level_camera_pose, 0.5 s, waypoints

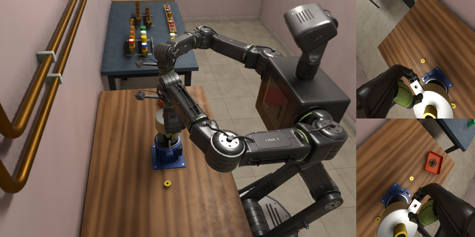R -33 733 920, 14 79 -60, -4 61 79, 30, tips 15 25 124, 24 69 126, 7 70 125, -10 40 66, -21 39 59. L -17 733 780, 0 80 60, -14 -59 79, 29, tips 15 -25 124, 24 -69 126, 6 -69 125, -10 -40 66, -22 -39 60. Base. Camera 1772, 1 66 75, 100 -2 0
R492683480514579440496561579030t500500500i500500500m500500500r500500500l500500500 L496683445500580560486441579029t500500500i500500500m500500500r500500500l500500500 B500500500

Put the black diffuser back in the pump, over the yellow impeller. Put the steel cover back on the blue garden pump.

R490694482515580441494560580028i500498500m499497500 L495694446499580560485440579026i500503500m500503500l501500500
